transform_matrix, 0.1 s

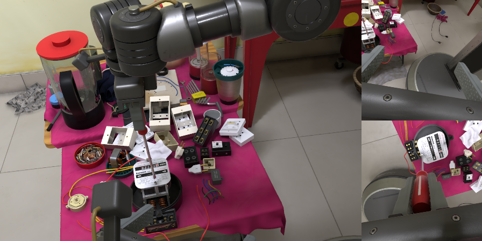R 446 -306 297, 0 0 -100, -2 -100 0, 20. L 369 45 428, -45 -74 -49, -87 50 5, 110. Camera 371 296 808, -1 -75 -66, -99 8 -9
right matrix: 1.000 -0.018 0.000 0.446 -0.018 -1.000 -0.001 -0.306 0.000 0.001 -1.000 0.297; gripper: 0.020
left matrix: -0.207 -0.867 -0.454 0.369 -0.450 0.496 -0.742 0.045 0.869 0.051 -0.492 0.428; gripper: 0.110

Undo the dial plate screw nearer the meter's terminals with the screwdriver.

right matrix: 0.982 0.190 0.000 0.446 0.190 -0.982 -0.001 -0.304 0.000 0.001 -1.000 0.291; gripper: 0.000
left matrix: -0.207 -0.867 -0.454 0.369 -0.450 0.496 -0.742 0.045 0.869 0.051 -0.493 0.428
